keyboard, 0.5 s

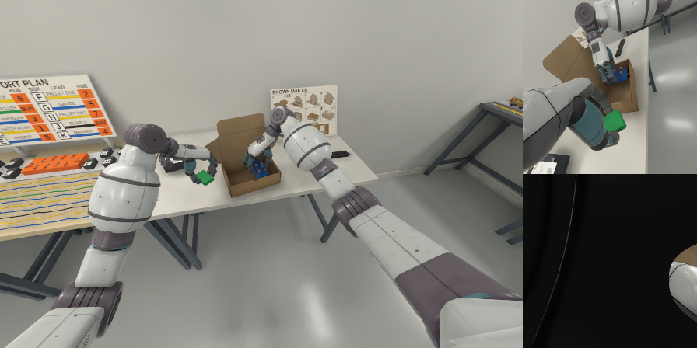R -12 564 610, 0 100 0, -94 0 -34, 50, tips 21 22 153, 29 92 154, 6 93 155. L -225 496 484, 1 100 0, -70 0 -71, 39, tips 21 -27 153, 29 -87 155, 6 -86 155. Base. Head -7 45. Camera 1482, 0 71 71, 100 0 0

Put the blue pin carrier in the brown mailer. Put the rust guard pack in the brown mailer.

R> f34 x15 L> x15
